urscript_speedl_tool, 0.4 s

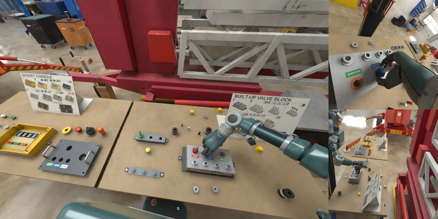R 246 609 221, -4 100 -2, -83 -4 -56, 37, tips 15 21 124, 23 73 126, 6 73 125, -9 40 62, -22 40 55. Base. Camera 699, 0 76 65, 100 0 0

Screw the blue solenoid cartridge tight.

speedl(in_tool([0.002, 0.005, 0.001, 0.01, 0.06, -2.01]), a=5)
rq_move(155)
set_thumb([0.000, 0.000, 0.000])
set_index([0.000, 0.000, 0.000])
set_middle([0.000, 0.000, 0.000])
set_ring([-0.001, 0.001, 0.009])
set_little([-0.001, 0.000, 0.008])
set_base([0.000, 0.000, 0.000])
